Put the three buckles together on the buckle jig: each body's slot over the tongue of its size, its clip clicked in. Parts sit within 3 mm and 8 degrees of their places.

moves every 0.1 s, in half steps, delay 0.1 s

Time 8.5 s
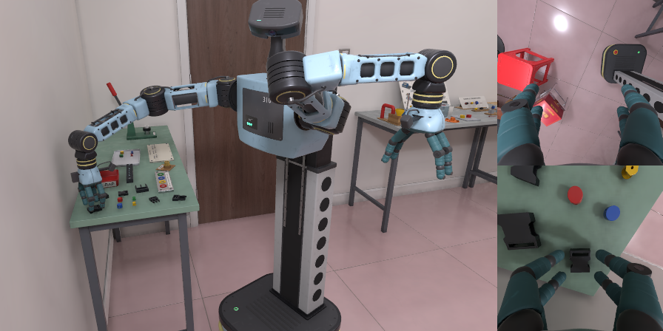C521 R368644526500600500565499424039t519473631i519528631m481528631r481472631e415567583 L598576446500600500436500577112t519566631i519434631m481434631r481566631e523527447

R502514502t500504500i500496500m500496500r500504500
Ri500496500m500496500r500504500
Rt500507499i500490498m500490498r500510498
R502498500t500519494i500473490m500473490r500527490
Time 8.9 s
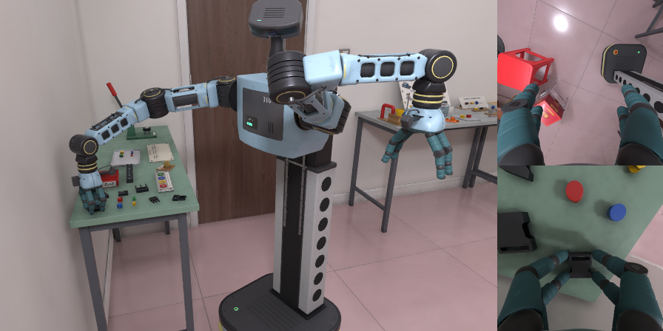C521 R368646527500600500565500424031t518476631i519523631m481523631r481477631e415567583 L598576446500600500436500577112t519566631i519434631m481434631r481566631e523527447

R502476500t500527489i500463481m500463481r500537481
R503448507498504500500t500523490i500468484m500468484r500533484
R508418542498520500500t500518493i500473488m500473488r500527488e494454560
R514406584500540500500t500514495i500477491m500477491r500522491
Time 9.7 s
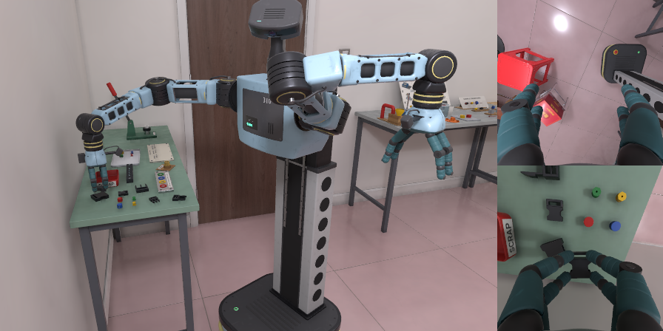C521 R371630550499600499522499402016t518484629i519516629m481522631r481478631e418559610 L598576446500600500436500577112t519566631i519434631m481434631r481566631e523528447

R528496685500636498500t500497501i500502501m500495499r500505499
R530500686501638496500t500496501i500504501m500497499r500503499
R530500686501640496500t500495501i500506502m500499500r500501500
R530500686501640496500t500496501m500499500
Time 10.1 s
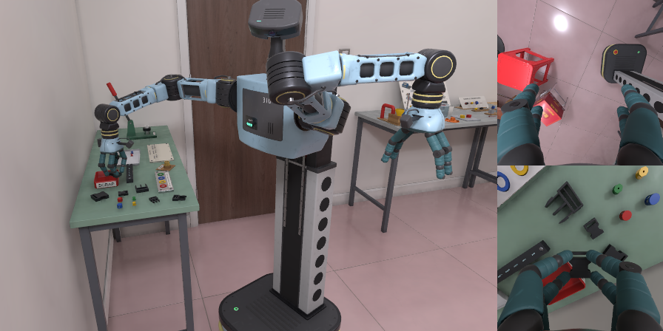C521 R375630575500600499458499409021t518481630i519518630m481523631r481477631e430560632 L598576446500600500436500577112t519566631i519434631m481434631r481566631e523528447

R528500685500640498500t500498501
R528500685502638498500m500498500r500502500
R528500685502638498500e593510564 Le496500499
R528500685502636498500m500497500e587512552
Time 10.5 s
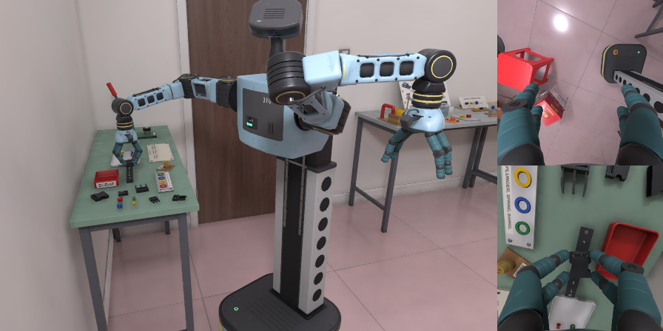C521 R379630609500600499403500475027t518478631i519521631m481524631r481477631e446561646 L598576446500600500436500577112t519566631i519434631m481434631r481566631e522528447

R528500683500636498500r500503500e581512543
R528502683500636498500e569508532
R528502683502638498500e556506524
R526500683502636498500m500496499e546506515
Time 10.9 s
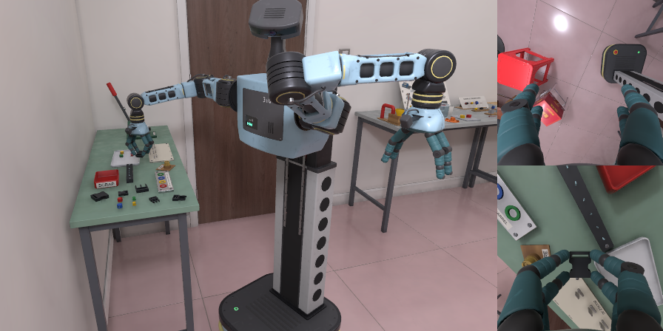C521 R383630635500600498408501540027t518478631i519521631m481523632r481477632e458563652 L598576446500600500436500577112t519566631i519434631m481434631r481566631e522528447

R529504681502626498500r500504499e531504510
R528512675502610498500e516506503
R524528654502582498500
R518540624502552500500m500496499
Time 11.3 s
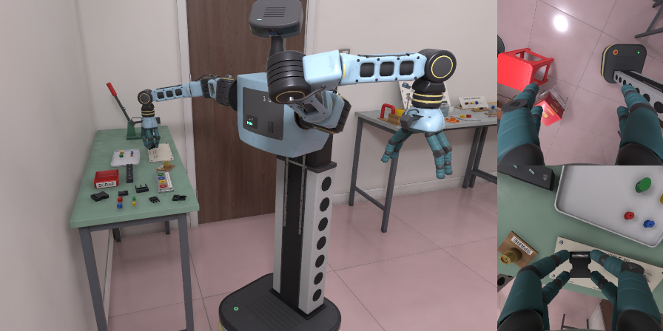C521 R387632667501600498459502591027t518478631i519522631m481523631r481477632e461564653 L598576446500600500436500577112t519566631i519434631m481434631r481566631e522528447

R512548580504526501500r500504499
R506546542m500495499r500505499
R503532515
hold
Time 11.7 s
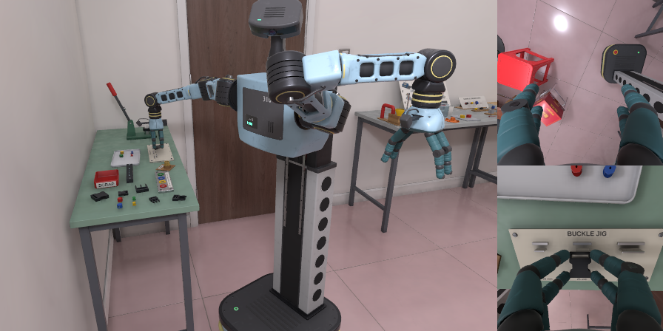C521 R389639677501600499470501596027t518478631i519522631m481523631r481477632e458565652 L598576446500600500436500577112t519566631i519434631m481434631r481566631e522528447

hold
hold
R498502500500500500500m500495498r500505498
R500502500
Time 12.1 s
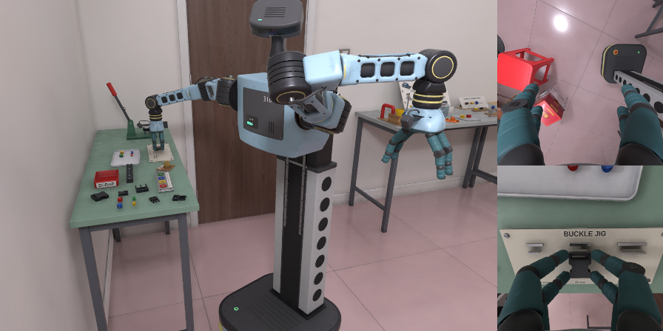C521 R389640677500600499471501596030t518477631i519523631m481523631r481477631e458565652 L598576446500600500436500577112t519566631i519434631m481434631r481566631e522528447

Rt500502500m500494498r500506498
Ri500498500
hold
Rt500503500i500497500
Rr500506499
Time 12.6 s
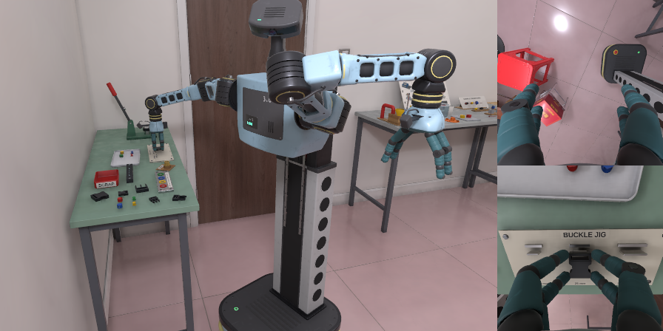C521 R389640677500600499470501596030t518477632i519523632m481523631r481477631e458565651 L598576446500600500436500577112t519566631i519434631m481434631r481566631e522528447

Rt500503499i500497499
Ri500496499m500493499
R500500498
R500502498i500496499
R500506498500498500500m500493498
R502510498
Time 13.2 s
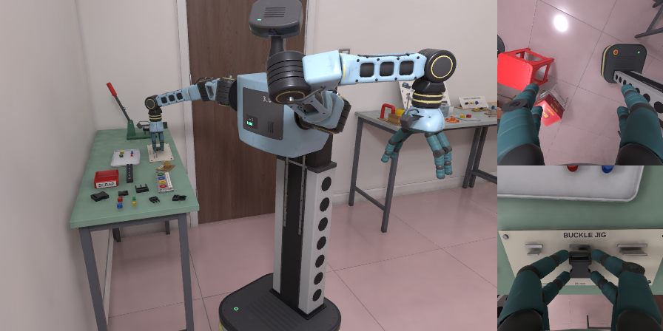C521 R389641677500600499470501595030t518477631i519523631m481523631r481477631e458566651 L598576446500600500436500577112t519566631i519434631m481434631r481566631e522528447

R502512498t500503499i500495499r500507499
R502514500m500493498
R502512500i500495498
R502510500t500504499r500507498
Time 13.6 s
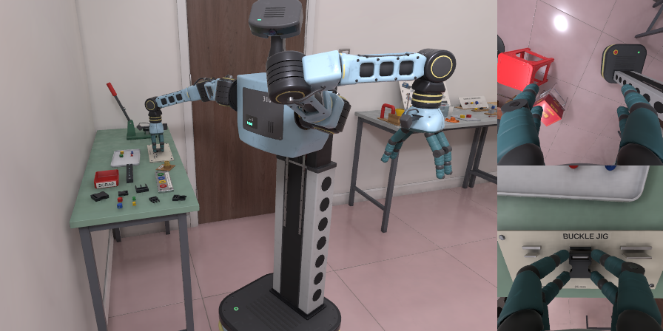C521 R389643677500600499470501595029t519477631i519523631m481523631r481477632e457566651 L598576446500600500436500577112t519566631i519434631m481434631r481566631e522528447

R502506498i500495498m500492498
hold
Ri500494499
hold
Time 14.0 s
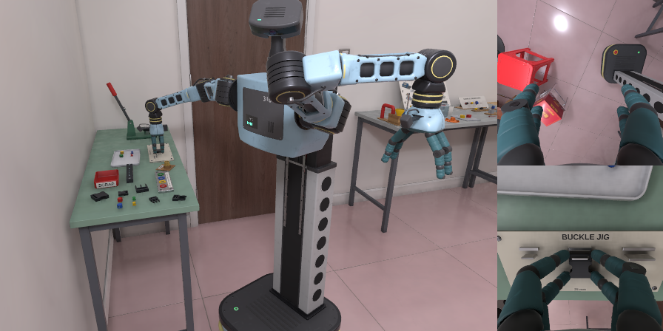C521 R389644677500600499470501595029t519478631i519523631m481523631r481478631e457566651 L598576446500600500436500577112t519566631i519434631m481434631r481566631e522528447

hold
Rt500495500i500502499m500500498r500499498
Rt500494500i500503499m500501498r500497498
Rt500493500i500504500m500503499r500496499
Ri500505500m500503499r500496499
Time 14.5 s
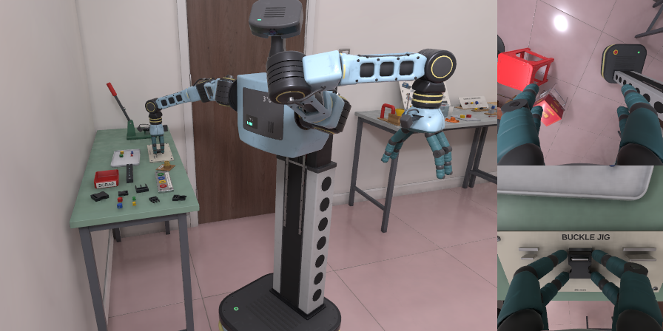C521 R389644677500600499470501595036t519473631i519525630m481524630r481475630e457566651 L598576446500600500436500577112t519566631i519434631m481434631r481566631e522528447

Rt500496500i500505501m500505501r500496501
Rt500499500
R500498500i500504501r500498501
R500496500m500502501
R500484500i500503501
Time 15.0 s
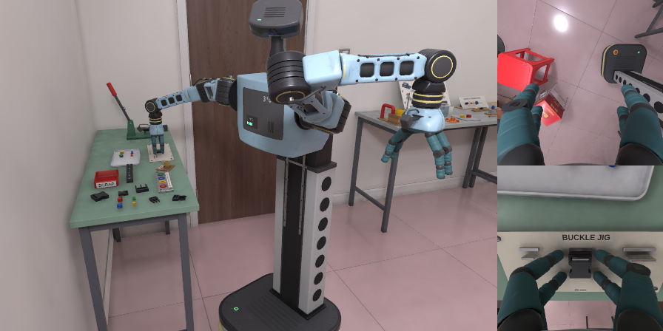C521 R389644677500600499470501595043t519470631i519529631m481529631r481471631e457566651 L598576446500600500436500577112t519566631i519434631m481434631r481566631e522528447

R502460498
R500438480500490500500t500494500i500506500m500507500r500493500
R491424441500468500500
R483428401500440500500
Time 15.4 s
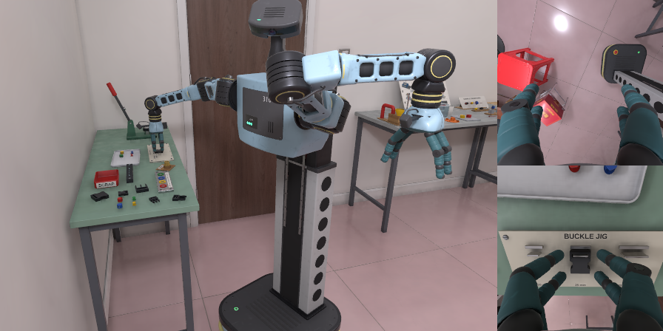C521 R388638675500600499467501594049t519467631i519533631m481532631r481468631e459564652 L598576446500600500436500577112t519566631i519434631m481434631r481566631e522528447

R477446371500408500500e505492503
R474468358500386500500
R472484354500372502500
R473494352500366500500
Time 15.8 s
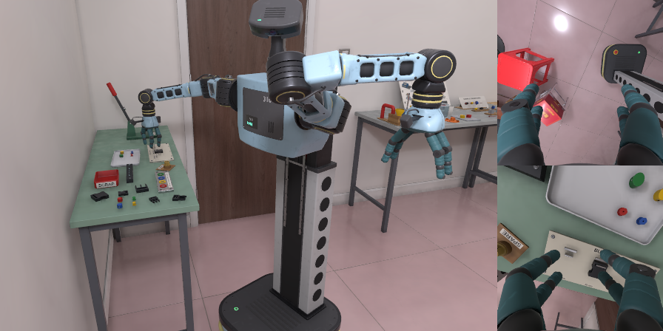C521 R384630656500600500426500568056t519464631i519536631m481536631r481464631e459563652 L598576446500600500436500577112t519566631i519434631m481434631r481566631e522528447

R473498352498364500500
R475498350498364500500
R475498352498366500500e446498473
R475500352498366500500e436500465
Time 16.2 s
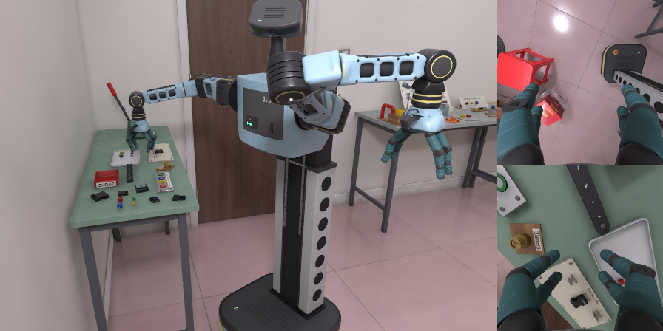C521 R379630629500600501401500490056t519464631i519536631m481536631r481464631e452561649 L598576446500600500436500577112t519566631i519434631m481434631r481566631e522528447

R474500354498366500500e431498460
R474498354498366500500
R474498354498366500500
R474498354498366500500
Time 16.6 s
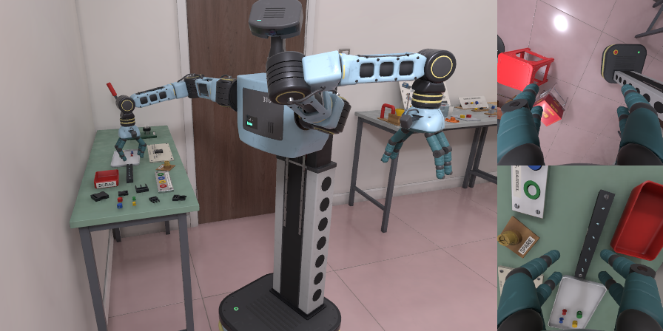C521 R375630608500600500427501431056t519464631i519536631m481536631r481464631e440561642 L598576446500600500436500577112t519566631i519434631m481434631r481566631e522528447

R474500354500366502500
R474500356500368502500
R474498354498368502500e428492412
R472500354498370500500e428492400
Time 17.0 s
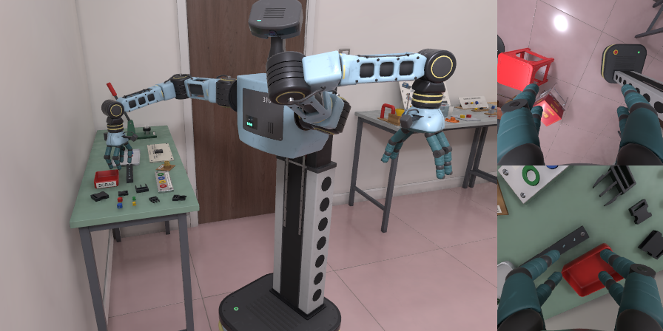C521 R370630585500600501493501400056t519464631i519536631m481536631r481464631e428560629 L598576446500600500436500577112t519566631i519434631m481434631r481566631e522528447

R473504350500372500500e431492386
R474514354500388500500e442498380
R477526369500418502500
R482536398500450502500
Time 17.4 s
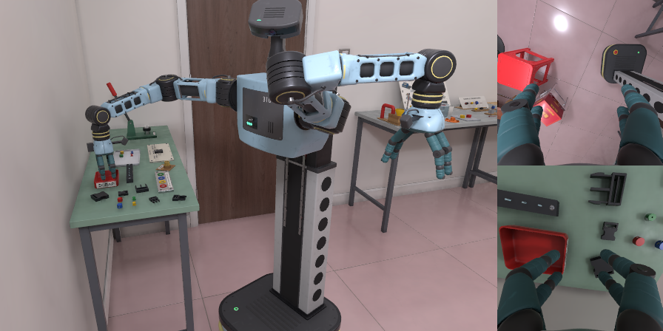C521 R366631561501600501558500418056t519464631i519536631m481536631r481464631e418559611 L598576446500600500436500577112t519566631i519434631m481434631r481566631e523528447

R489544441500476502500
R497538473
R501526494
hold
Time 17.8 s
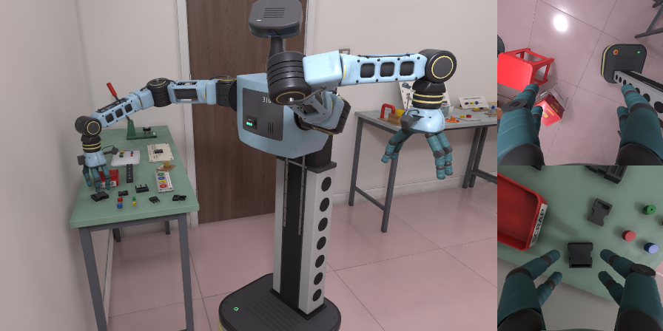C521 R364638551501600501570500428056t519464631i519536631m481536631r481464631e416562603 L598576446500600500436500577112t519566631i519434631m481434631r481566631e523528446

hold
hold
hold
R500512502
R500526502498498500500
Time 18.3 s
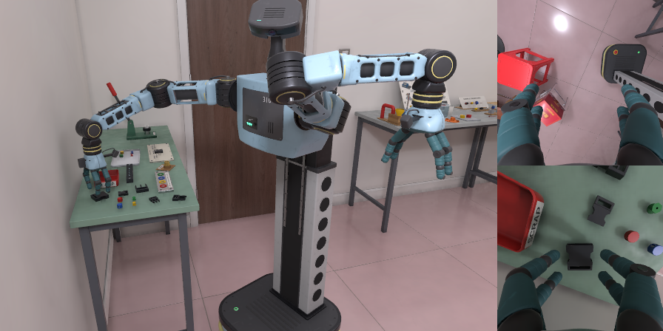C521 R364639551500600501570500428056t519464631i519536631m481536631r481464631e416562603 L598576446500600500436500577112t519566631i519434631m481434631r481566631e523528446

R500536500
R500538500t500505500i500495500m500495500r500505500
R500530500
R502522500t500505500i500495500m500495500
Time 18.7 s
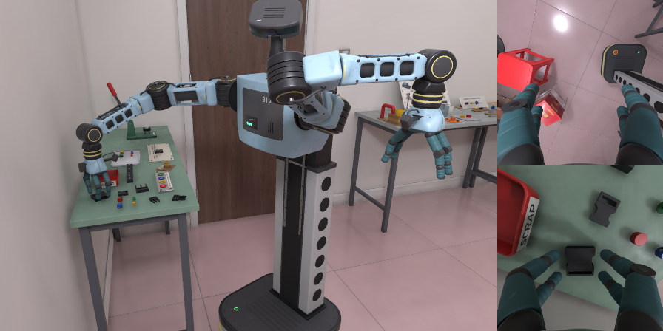C521 R363645551501600500570500429050t519468631i519533631m481533631r481467631e415565601 L598576446500600500436500577112t519566631i519434631m481434631r481566631e523528446

R502512500t500501500i500499500m500499500r500501500
Rt500509499i500487498m500487498r500513498
Rt500519495i500471491m500471491r500529491
R502500502t500528490i500459482m500459482r500541482
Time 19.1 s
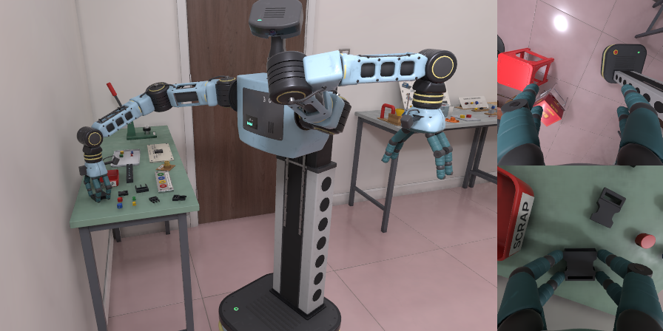C521 R363646551500600500570500429042t519471631i519530631m481529631r481471631e415565600 L598576446500600500436500577112t519566631i519434631m481434631r481566631e523528446

R500476502t500520494i500468488m500468488r500531489
R502442502500498502500t500512497i500478493m500478493r500521494
R509394506500490502500t500506499i500487497m500488497r500511498e504456531 Le498502500
R520362510500482500500t500504500i500490498m500490498r500509499e510448543
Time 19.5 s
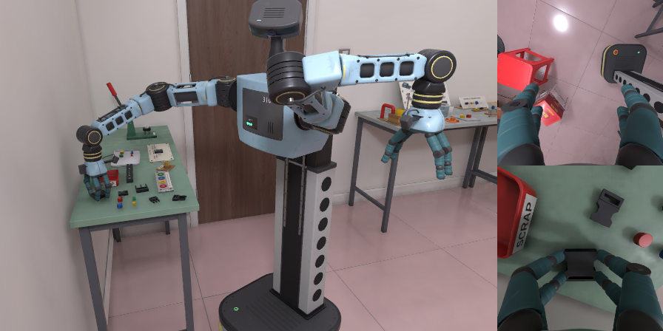C521 R363639551500600499571500430040t519472630i519529631m481529631r481472631e416562603 L598576446500600500436500577112t519566631i519434631m481434631r481566631e523528446

R541360520500478500500m500491498r500508498e517450558
R556380528500478498500m500490498r500510498
R559418532500484500500t500506499
R553454529500490498500
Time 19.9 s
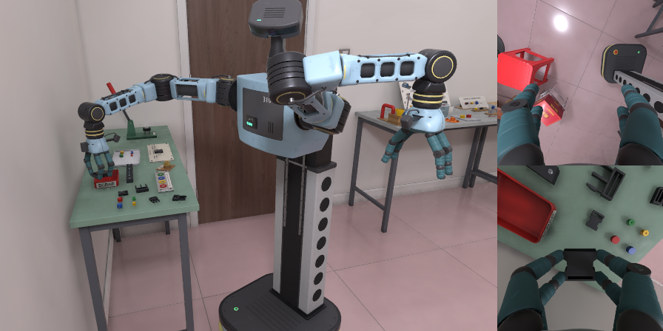C521 R369621554499600499578500438042t519471631i519529631m481529631r481471631e419556614 L598576446500600500436500577112t519566631i519434631m481434631r481566631e523528446

R537480520
R522492511
hold
hold
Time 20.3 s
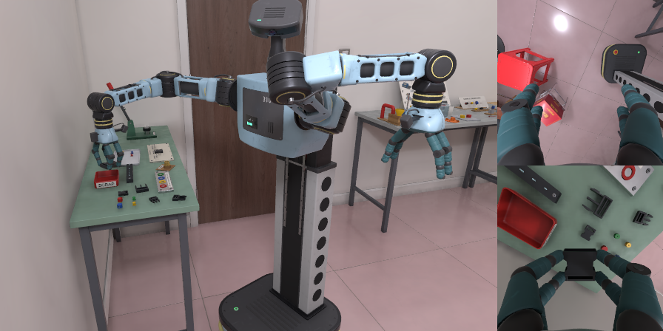C521 R375617557500600499580500440042t519471631i519529631m481529631r481471631e421555618 L598576446500600500436500577112t519566631i519434631m481434631r481566631e523528446

hold
hold
B500498496
B498491485
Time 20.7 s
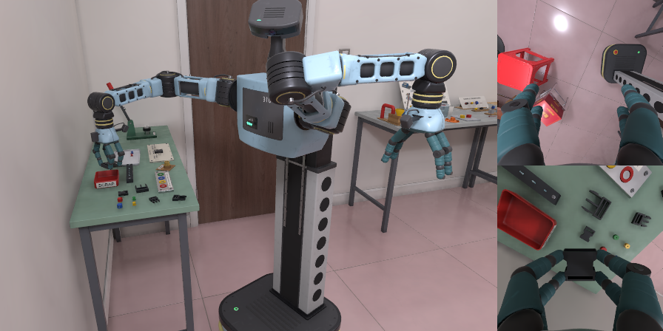C521 R375617558500600500579500439042t519471631i519529631m481529631r481471631e421555619 L597576445500600500437500578112t519566631i519434631m481434631r481566631e522528447

R500500502 B496482468
B494473452
B492466440
B490462433
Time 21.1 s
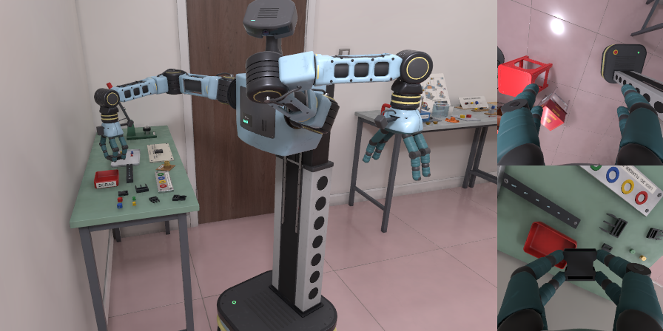C521 R372617587500600500571500430042t519471631i519529631m481529631r481471631e426555642 L579576448500600500447500585112t519566631i519434631m481434631r481566631e504528459

B490461431
B491463433
B492467440
B493473451
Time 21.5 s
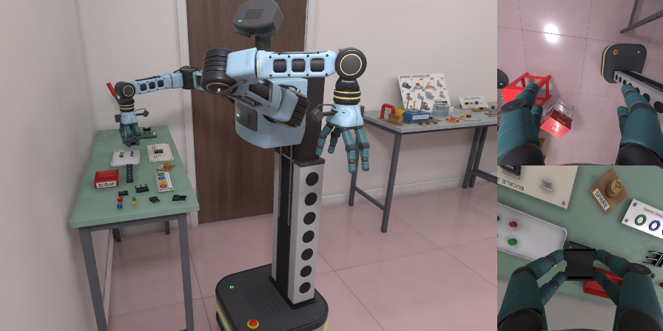C521 R376617638500600499555499416042t519471631i519529631m481529631r481471631e439555676 L548575458500600500466500594112t519566631i519434631m481434631r481566631e480528481

R503496495502500500500 B495481466
B498491483
hold
hold
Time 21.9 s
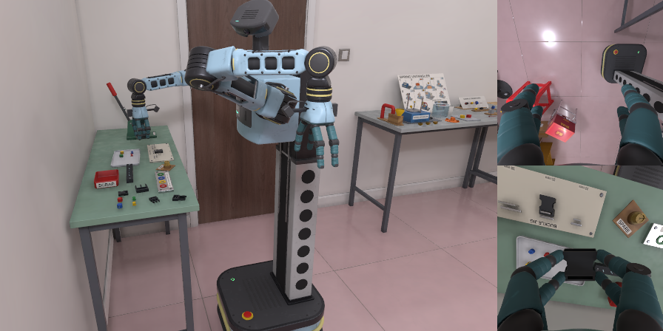C521 R378617648500600500551500414042t519471631i519529631m481529631r481471631e444555687 L542576460500600500471500596112t519566631i519434631m481434631r481566631e473528489

hold
hold
hold
hold
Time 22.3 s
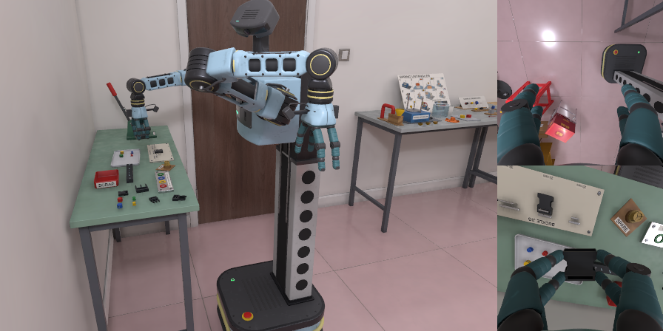C521 R378617648500600500551500414042t519471631i519529631m481529631r481471631e444555686 L542576460500600500471500596112t519566631i519434631m481434631r481566631e473528489

hold
hold
R506504522500502500500
R508510551500504500500
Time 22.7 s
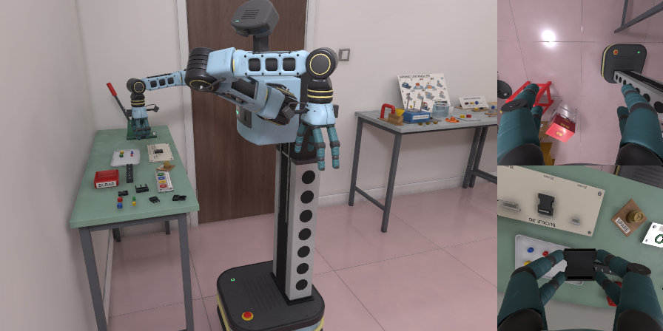C521 R379617649500600500551500414042t519471631i519529631m481529631r481471631e444555687 L542576460500600500471500596112t519566631i519434631m481434631r481566631e473528489

R512520590500510500500
R514528621500514500500
R516536644500520500500
R517540657502522500500
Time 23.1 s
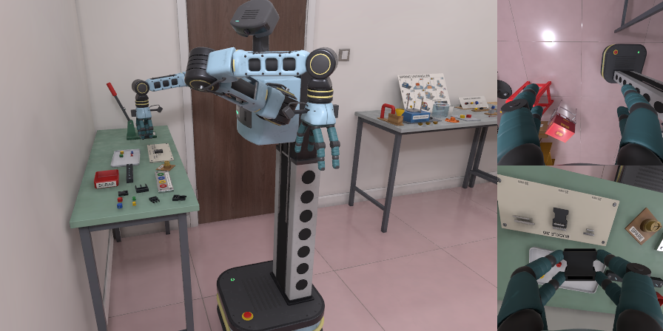C521 R380621665500600499545499411042t519471631i519529631m481529631r481471631e451558692 L542576460500600500471500596112t519566631i519434631m481434631r481566631e473528489

R519546657502524500500
R519552651502524500500
R517558626502520500500
R515562599502514500500
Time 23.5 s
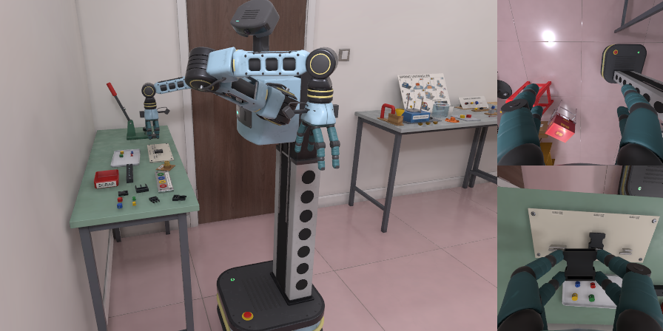C521 R383631691500600499532499405042t519471631i519529631m481529631r481471631e457560696 L542576460500600500471500596112t519566631i519434631m481434631r481566631e473528489

R508558561
R504548529
R502532509
hold
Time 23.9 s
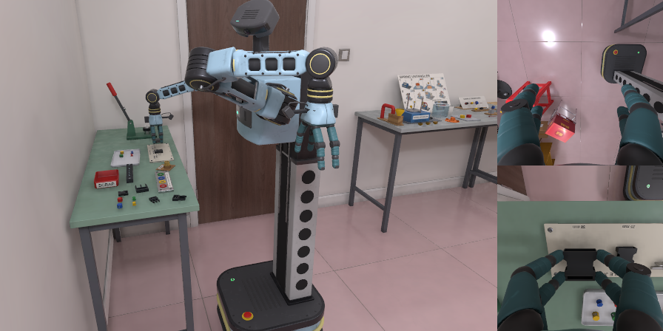C521 R383639697500600500530500405042t519471631i519529631m481529631r481471631e457561695 L542576460500600500471500596112t519566631i519434631m481434631r481566631e473528489

hold
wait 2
R502500500
R502502500
R502508500
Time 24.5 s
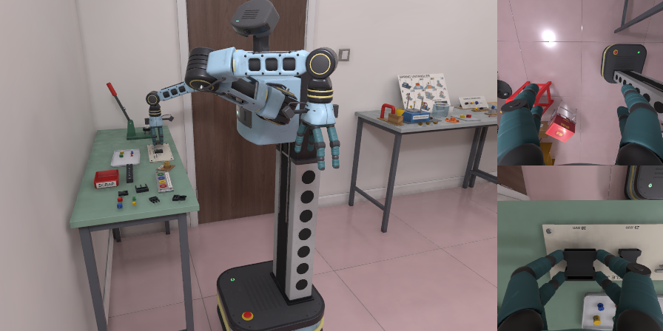C521 R383639697500600500530500405042t519471631i519529631m481529631r481471631e457561695 L542576460500600500471500596112t519566631i519434631m481434631r481566631e473528489

R502512500
R502518500
R502520500
R502520500
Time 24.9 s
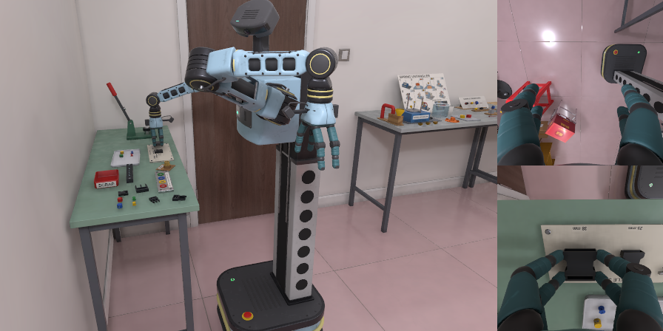C521 R383642697500600500530500405042t519471631i519529631m481529631r481471631e456562695 L542576460500600500471500596112t519566631i519434631m481434631r481566631e473528489

R502516498
R502510498
hold
hold
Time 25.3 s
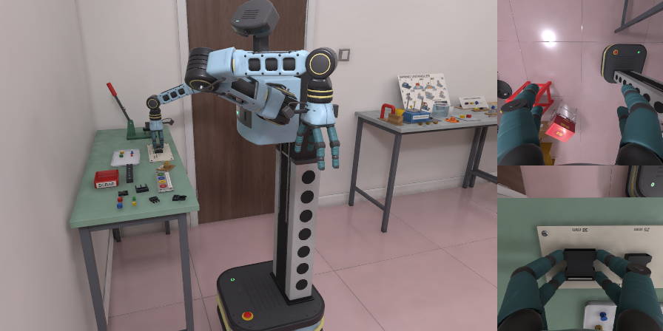C521 R383644697500600500530500405042t519471631i519529631m481529631r481471631e455562694 L542576460500600500471500596112t519566631i519434631m481434631r481566631e473528489

Rt500505499i500493499m500493499r500508498
Rt500502500i500498500m500498500r500503500
R502498500t500499500i500501500m500501500r500499500
Rt500497500i500503500m500503500r500497500
Rt500495500i500505500m500505500r500495500
Rt500494500i500506500m500506500r500493500
